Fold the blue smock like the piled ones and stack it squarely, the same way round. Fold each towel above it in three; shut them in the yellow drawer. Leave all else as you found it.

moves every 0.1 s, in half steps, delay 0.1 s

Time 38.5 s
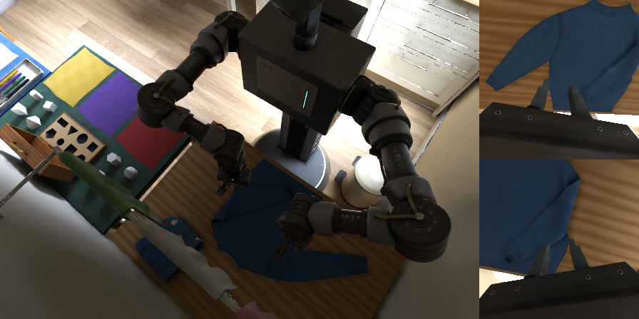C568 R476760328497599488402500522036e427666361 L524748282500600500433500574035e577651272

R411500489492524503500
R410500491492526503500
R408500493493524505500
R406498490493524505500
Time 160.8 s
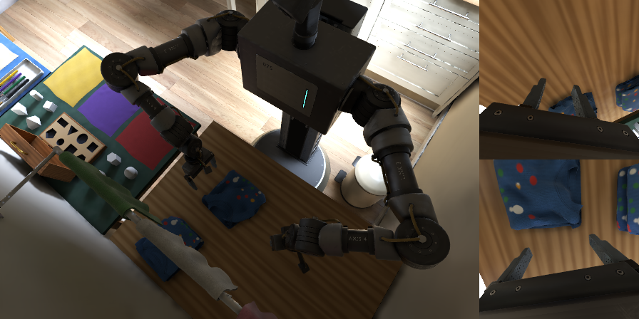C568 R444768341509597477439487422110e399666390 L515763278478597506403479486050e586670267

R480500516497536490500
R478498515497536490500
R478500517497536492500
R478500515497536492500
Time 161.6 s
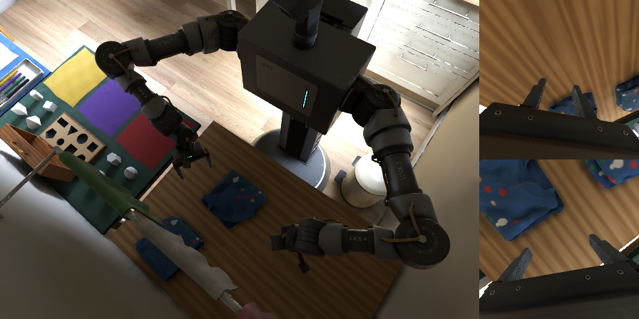C568 R435768347508595468408495462110e391669404 L515763278478597506403479486050e586670267

hold
hold
R507500491496512500460e506498487 L489504511492510503510
R514502484492526497460e511502473 L477506521485518506500
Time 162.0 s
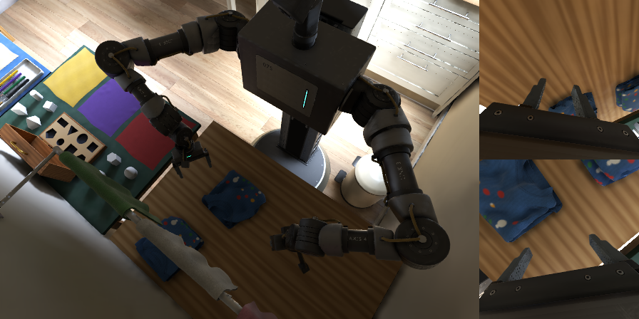C568 R435768348508595468407495463110e390670405 L515763278478597506403479486050e586670267

R521504478493534495460e512506469 L470508529481524508500
R521504478493534495500 L473508525481522508500
R521504476492534497461 L472510527479522505500
R521504478492532497500 L472510527481522506500
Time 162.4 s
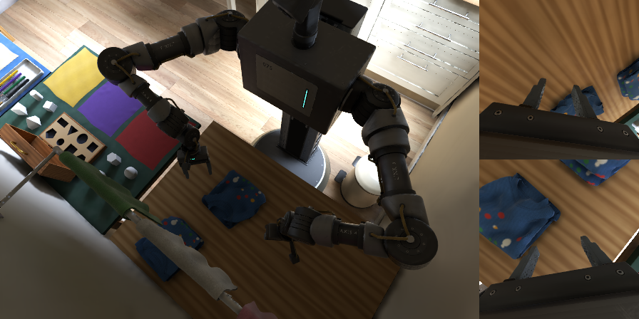C568 R439768344503593463402497483080e393671400 L510765282474597498403474503050e581671267

R521504478493532495500 L470508527481522508500
R519504478493534495500 L472508527481522508500
R519504480492534497500 L472508529481522508500
R519504480492534497500 L470510529481522508500
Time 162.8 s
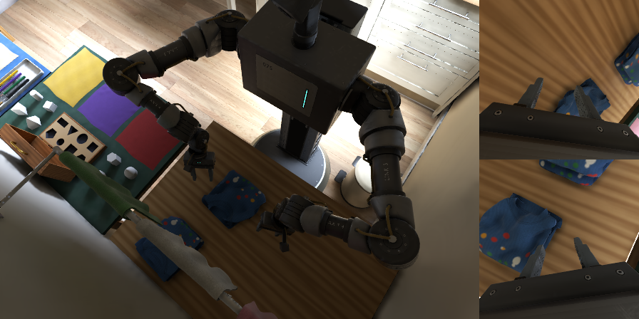C568 R443769339495590457400500510056e397673391 L504767288468594488407471523060e573673267

R518508482491532495500 L468514530479520505500e440510509
R516514484491532493500 L464518532479518503500
R514516486489532493500e529514459 L461520535480516501500
R514516486489532493500 L462520533480516501500
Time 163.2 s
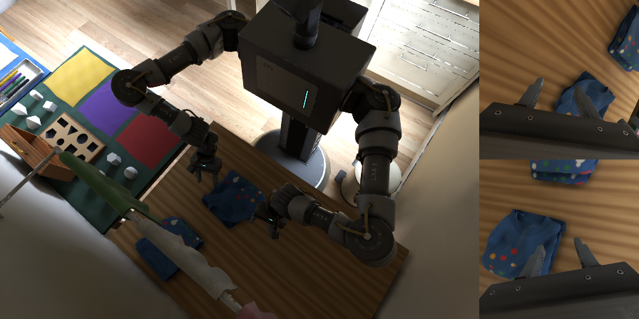C568 R447771335489588454405505532056e403675382 L497770294462590480413473540060e562675269

R516516486489532493500 L464522532478516501500
R518516488489532493500 L464522532477516503500
R516514488489532493500 L464520534477518503500
R514514488491530493500 L466518532480516501500
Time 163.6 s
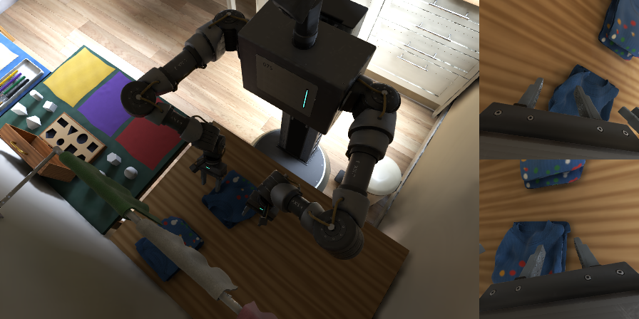C568 R450775332483585450415513551056e410678374 L489774301458586471418479553060e546680274

R507510491495518495500 L477512521488510500500
L489504509494504501500
R500500500498502500500 L500500500
hold
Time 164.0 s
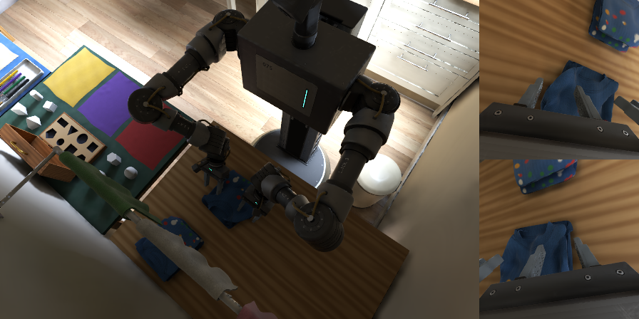C568 R451776331480584449422517560056e414681370 L485776305456583467422483560060e535683279

R502500502500500500500
hold
hold
R500532500 L493532505e496528503
R502560498 L489560509e495554507
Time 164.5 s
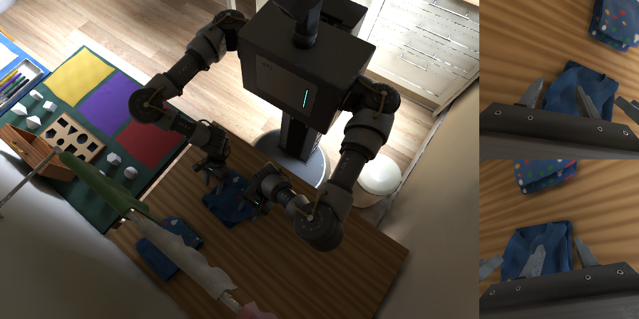C568 R451776331480583449422518560056e414681369 L485776305456583467422483560060e535683279

R500558500 L491560507e497552506
R498530498 L494532501
R500516500 L500516502
R502514502 L504512502
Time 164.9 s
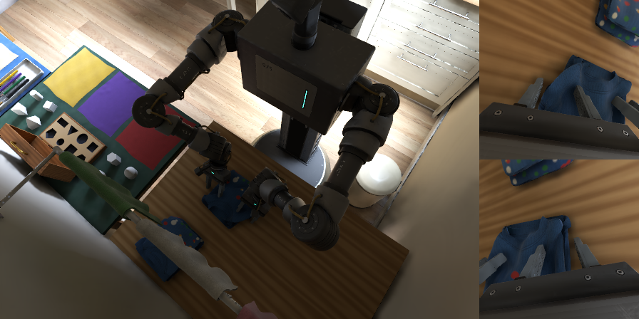C568 R451786331480584449422518560056e414690371 L483786305456583467422483560060e535691280

L502508500
hold
hold
R500500500
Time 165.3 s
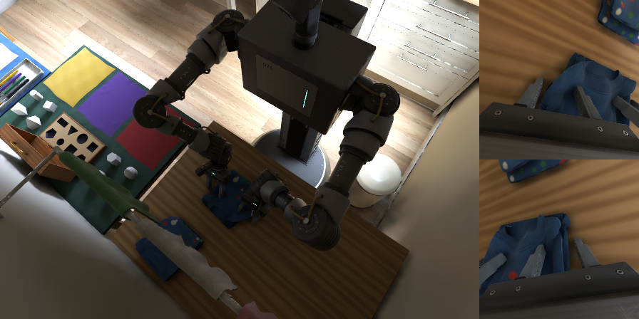C568 R451788331480583449422518560056e413692371 L484788306456583467422483560060e535693279

hold
R502500498500500500493 L498500502502500500493
R504502497498500498500 L493502505504500502500
R507502493497500496500 L491502507503500504500
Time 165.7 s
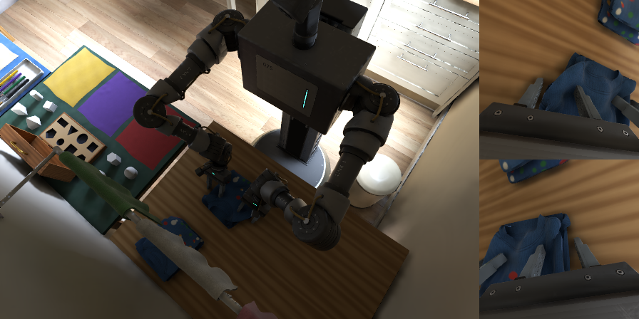C568 R452788331480583449422518560056e413692371 L484788306456583467422482560060e536693279

R507500493495500493493 L491502507503500506500
R507500495 L491500505503500506493
R504500499498500498496
L498500500502500500494
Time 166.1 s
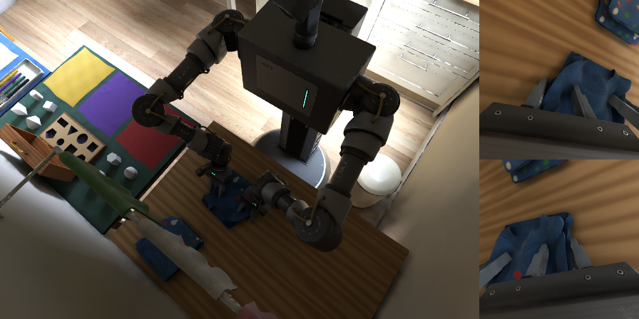C568 R453788330482583447423522559042e412693373 L482788307453583469423478559046e537695279

L500500500500500500500
hold
R500500500
hold
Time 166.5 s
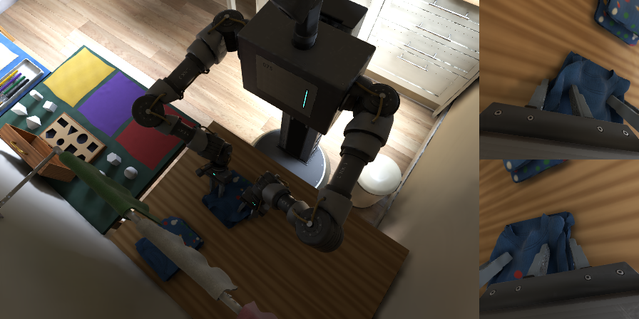C568 R453788329483583446423522559038e412693373 L482788307453583469423478559040e538695278

hold
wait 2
R502502498497500496493e495498507 L496500503503500504493
R506502497495500491500e484504518 L493500505507500507500
R507500495493500491500 L493502505507500509500
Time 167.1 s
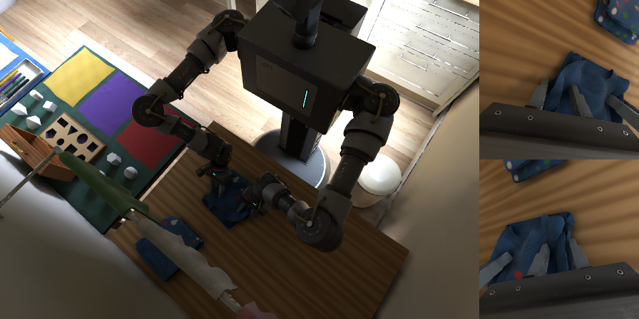C568 R453788329484582446423524559038e411693373 L482788307452582470423476559040e538695278

R509500495493500491500 L493500505507500509493
R504500497495500493493 L495500505505500507500
L498500502501500504497
R500500500500500500497
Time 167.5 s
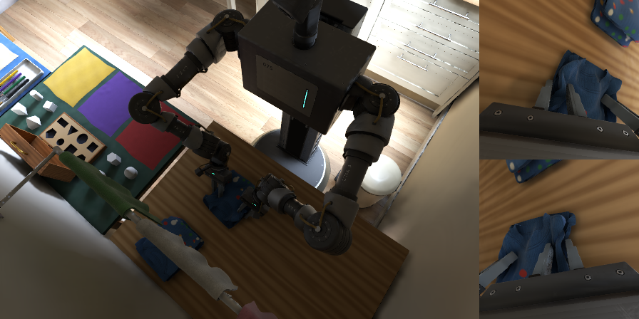C568 R455788329488581442425530558025e408695378 L480788308447581473424470558026e543697276

R500500500500500500500
hold
hold
hold
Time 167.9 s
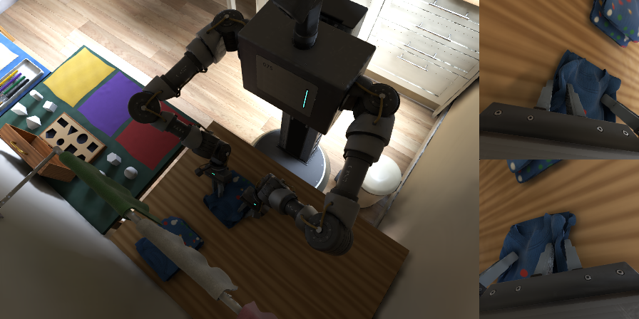C568 R455788328488581442425531558022e407695378 L480788308447580473425469558024e544697276

hold
R500500500500500500503
R500502500500500500490 L500500500502500500490
R502502498498500498490 L496500501502500502490
R505502495497500496490e487520521 L494502503503500504490
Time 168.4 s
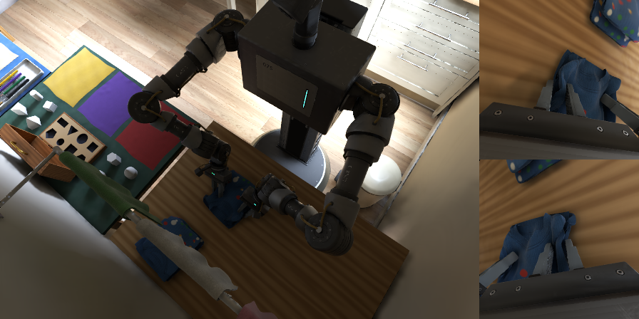C568 R455788328488581442425531558025e407695378 L480788308447580473425469558024e544697276

R507502495495500495493e482528528 L493504505503500504493
R507504495495500495492e482530528 L496504503503500504493
R504504497497500496492 L496502503
R502502498500500498493 L498502502502500502500
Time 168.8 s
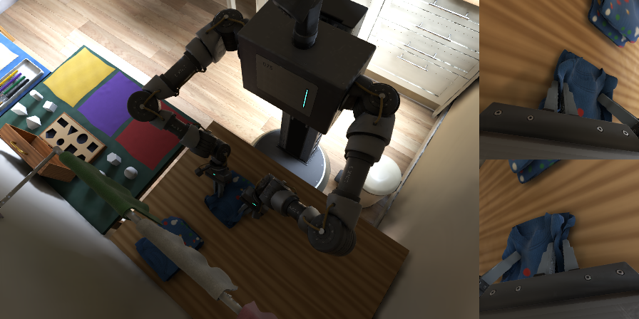C568 R456788328491579440426535557014e405699383 L479788309444579475426465557007e546699275

hold
hold
hold
L500502500
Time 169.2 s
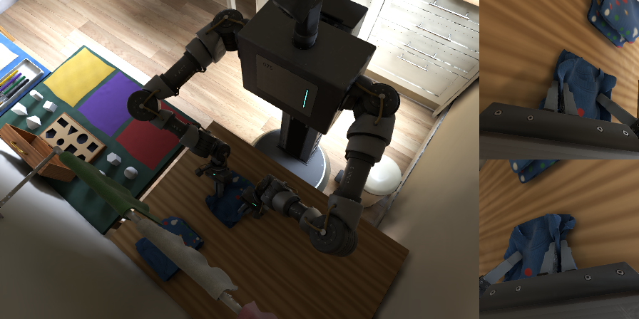C568 R456788327491579439426536557008e404700383 L479788309443579476426464557007e547699275

hold
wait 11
R500492500 L498490498
R498480498 L498478498
R499470496 L496470498
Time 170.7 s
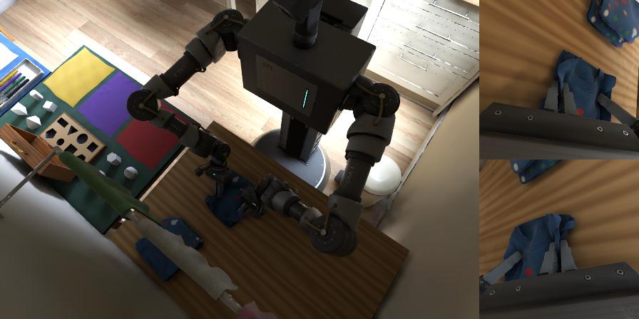C568 R456787327491579440426536557008e404699383 L479788309443579476426464557007e547699275

R497468496 L496468498
R493464495 L492464497
R488462497 L488462497e479458503
R484460496 L484458496
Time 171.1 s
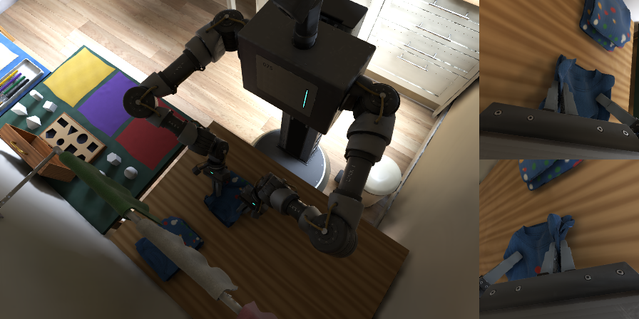C568 R455780326491579440426536557008e404694382 L478780309443579476426464557007e546694274

R482458496 L482458496
R483458494 L482458496
R487462494e494462503 L487462494
R492476497e496474501 L490474497
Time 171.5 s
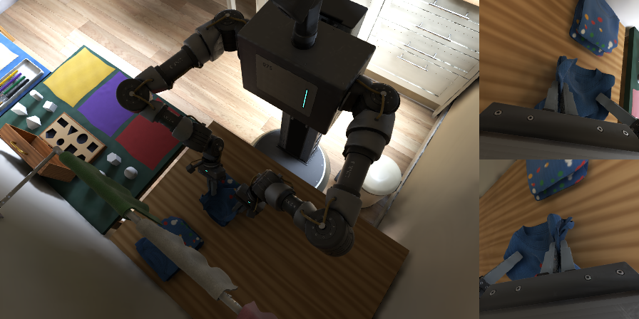C568 R451772325491579440426536557008e402686383 L474772308443579476426464557007e542685275

R496488500e498488502
Re498498500 L500500500
hold
hold
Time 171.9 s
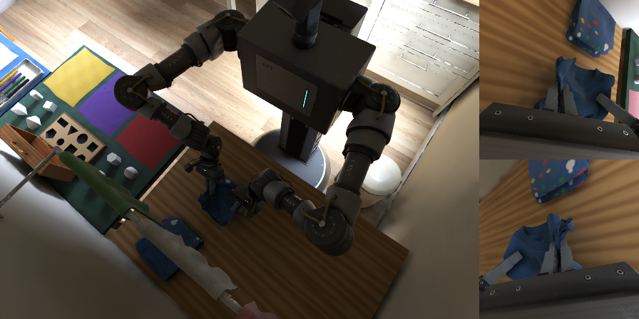C568 R450770325491579440426536557008e402683383 L473770307443579476426464557007e541682276

hold
hold
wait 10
R487486494 L487486494
R473474489 L473472489
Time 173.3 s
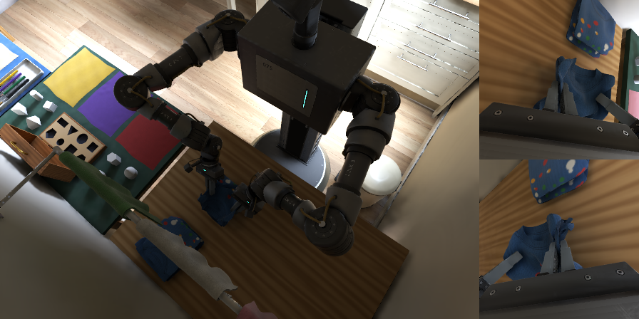C568 R450770325491579440426535557008e402683383 L473770307444579476426464557007e541682276

R464464485 L464464485
R465466488 L463464487
R466466486 L465464488
R466468486 L465466488
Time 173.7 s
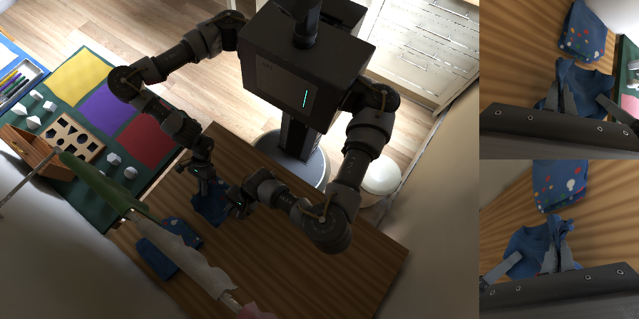C568 R443763322491579440426536557008e399678388 L466763304444579476426464557007e539677276

R462472483e486476529 L462472485
R458480485e484482528 L458480483e487482510
R454486484e484492528 L456484482
R456486482e487494525 L456486482
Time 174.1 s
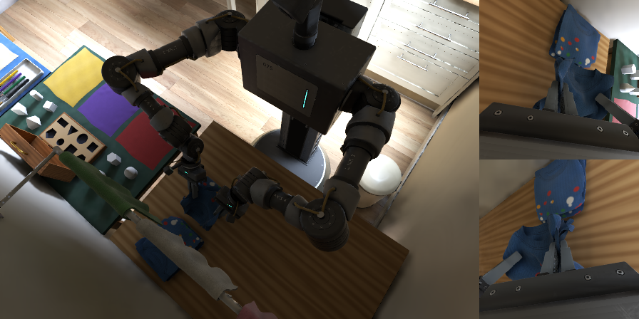C568 R435758319491579440426536557008e396673393 L458758301444579476426464557007e537672278

R456486482e489492525 L456486484
R458486483e491490523 L458486483
R462490485 L464488483
R469494486 L470494484
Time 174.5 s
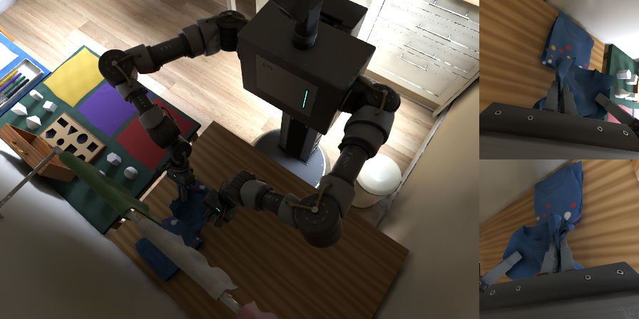C568 R426755315491579440426536557008e393672398 L449755298443579476426464557007e533671280

R474496485 L474496485
R474496485 L473498487
R474496485 L473498487
R475496487 L475496487
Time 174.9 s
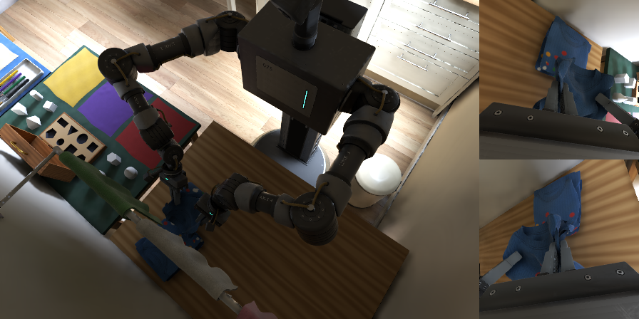C568 R421755312492579440426536557008e393672399 L444755294444579476426464557007e531672282

R483498492 L485496490
hold
hold
L502500502
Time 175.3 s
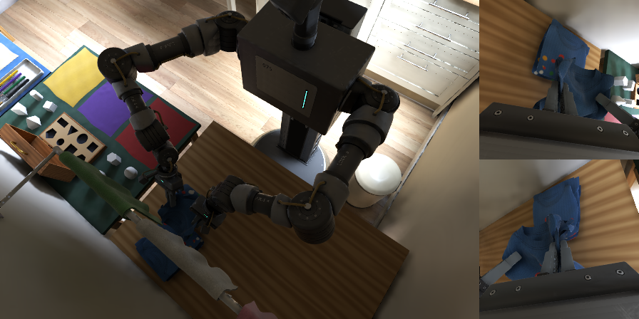C568 R418754311491579440426536557008e392672400 L441754293443579476426464557007e530672282

hold
hold
hold
hold
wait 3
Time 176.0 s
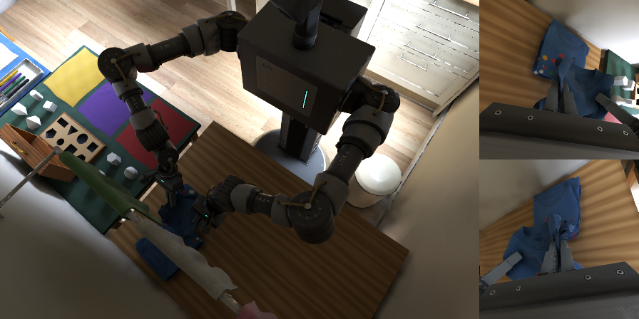C568 R418754311491579440426536557008e392672400 L441754293443579476426464557007e530672283

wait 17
R498500498 L499500496
R486502482 L484502480500502500500
R472504466500502500500 L470504464
R461506455 L460504453500504500500e489506507
R459506455500504500500 L460506451e485504510
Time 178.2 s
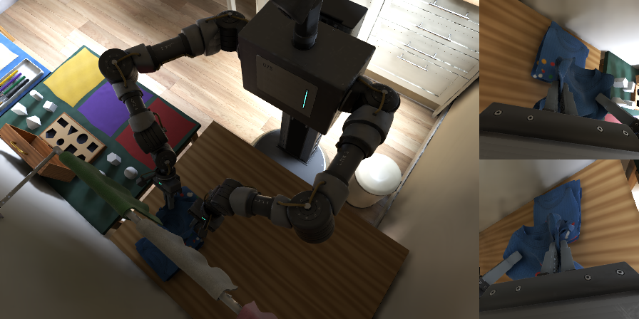C568 R415755307491579440426536558008e393673398 L438755289443579476426464557007e529673283

R461504455 L460504453500504500500e482508512
R463506457498504500500 L462506453500504500500
R463506455 L462504453
R465510457500504500500 L463510455500502500500
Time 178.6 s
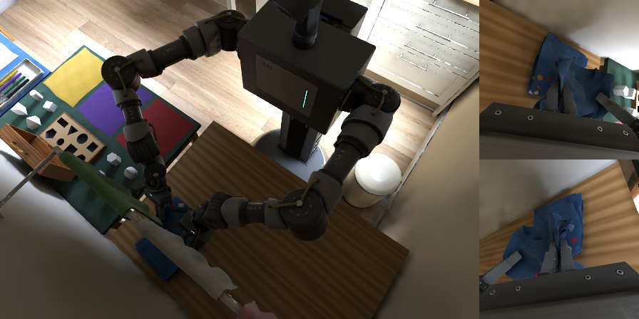C568 R407756298490579440428536559008e395675394 L430756280443579478428464559007e525675285

R465510457 L463512457500502500500
R467512462 L465512459
R472516468 L472514464
R479520475500502500500 L479520475
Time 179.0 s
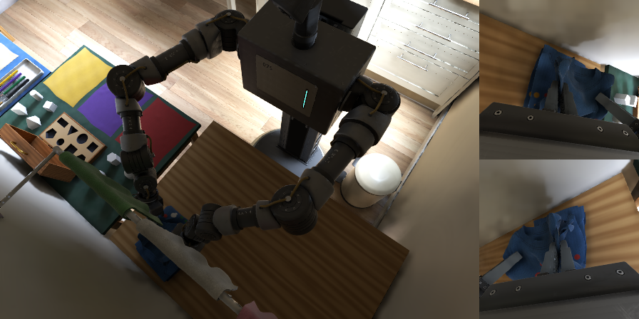C568 R400758289489579440429536560008e399678388 L422758270443579479429464560007e520680289

R483522478 L482524480
R484522480 L482522480
R489514489 L490514487
L495504495500502502500
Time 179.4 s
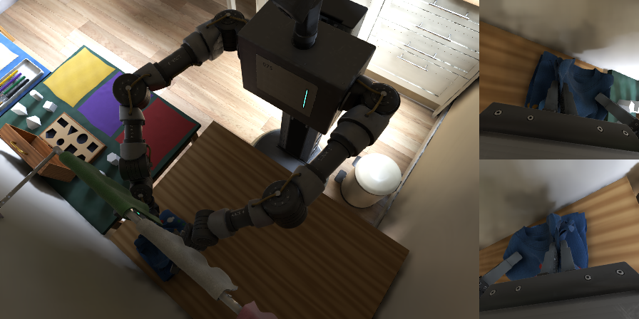C568 R396763284489579440429536561007e402683383 L418763265443579479429464560007e515686294

hold
hold
hold
hold
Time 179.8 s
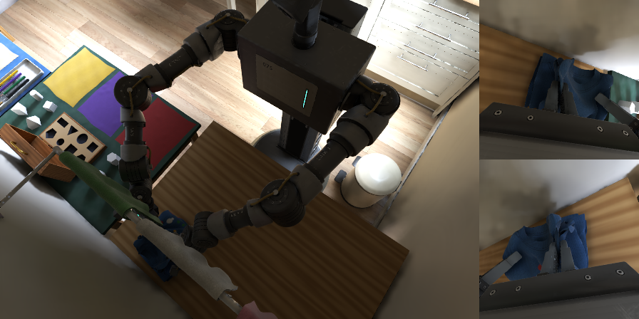C568 R395764284489579440429536561007e402683383 L417764265442579480429464561007e514687295

hold
hold
hold
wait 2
R500500500
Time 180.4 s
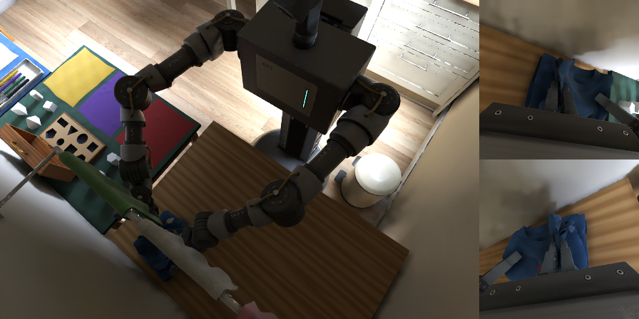C568 R395764284489579440429536561007e402683383 L417763265442579480429464561007e515687295

R500506498 L500506500
R499518496 L499518496
R497530494e509518491 L497532494
R495536491e511522489 L495536491
R495536493e512524485 L495536493
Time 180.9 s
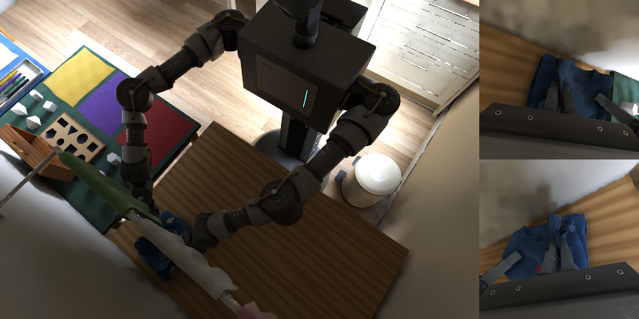C568 R395767283489579440429536561007e403685382 L417767264442579480429464561007e513690296

R495536493e513524490 L495534493
R497526496 L497528496
R500516496
L500504498
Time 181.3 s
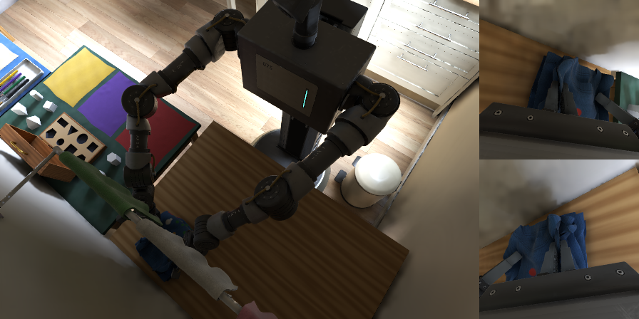C568 R394773282489579440429536561008e406690379 L416774263442579480430464561007e510697301

R500504500
hold
hold
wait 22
R495502505503500504540 L505500495495500493540
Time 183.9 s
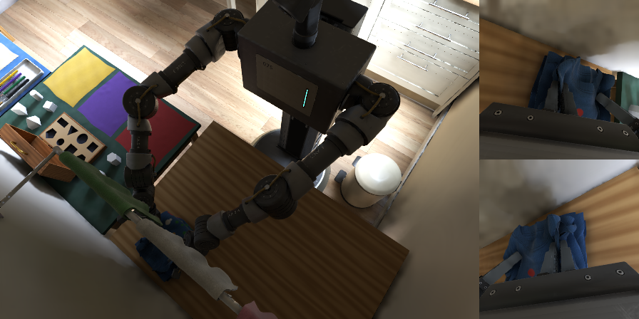C568 R394774282489579440429536561008e406690379 L416774263442579480429464561007e510697301

R491500509509500511540 L509498491491500489540
R486498512512500514540 L511494489490500487540
R486496512512500514539 L514494486489498489539
R487492510510500513500 L514494488489500489500
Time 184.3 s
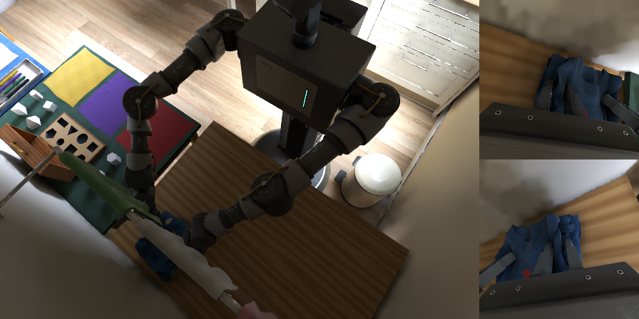C568 R392774283483581444427528563032e407689378 L418773261448582475427472563032e508696303

R489492511511500511500 L513494490489500489500
R493494507507500507500 L509494493493500491500
hold
hold
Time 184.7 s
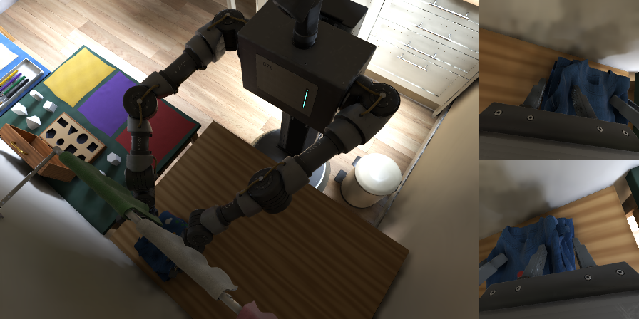C568 R390772285478583449425519564050e408686376 L420772259453583470425481564050e506694305

R500500500
R500500500
hold
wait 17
R493498507 L509500495
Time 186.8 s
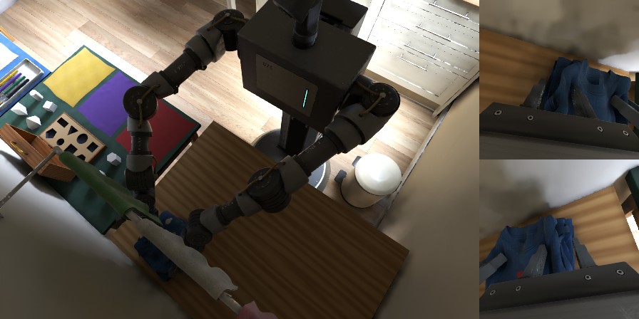C568 R390773285478583449425519564050e408686376 L420772259453583470425481564050e506694306

R488498513 L515498490
R484496516 L520496486
R486496516 L518496488
R486492518 L518492488
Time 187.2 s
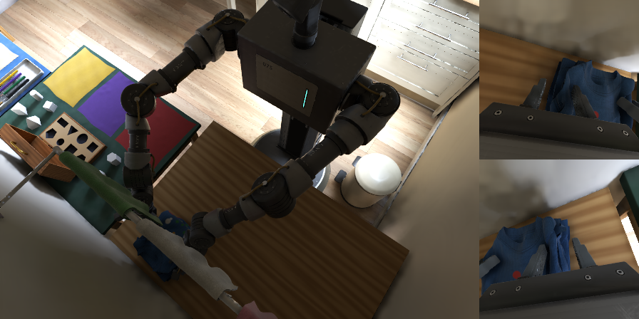C568 R388772287478583449425519564050e407685378 L423772257453583470425481564050e509693302

R488488519 L517488490
R488484517 L519484492
R490482517 L519482494
R499474522 L524474503
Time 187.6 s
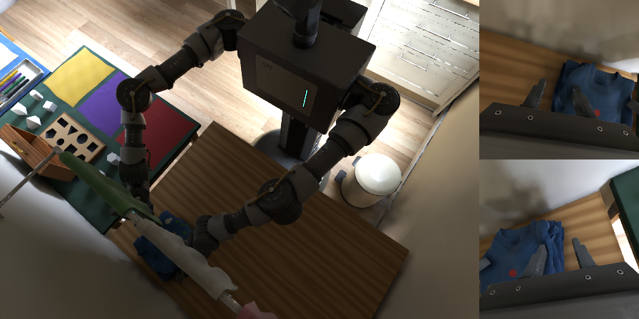C568 R385770291478583449425519564050e404683381 L426770255453583470425481564050e513689297

R507464527500498500500 L526464515500498500500
R514456530 L529456524
R516458530500498500500 L529458528500498500500
R518464531502496500500 L531464530498496500500
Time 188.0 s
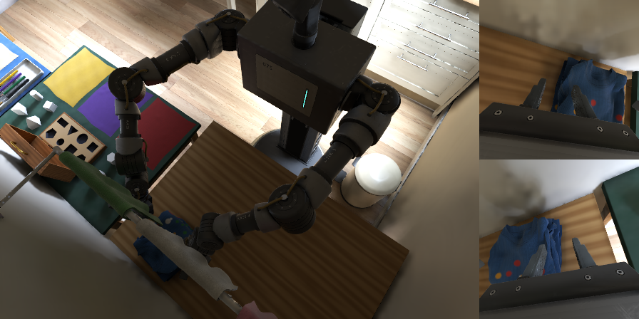C568 R387763296478583449425519563050e399678387 L432763258453583470425481563050e519681290

R521472529502494502500 L530472536498496498500e520460486
R522476531e489470523 L530476538500496498500e515462490
R521478529502496500500 L528478536500496498500
R514484518 L517484522
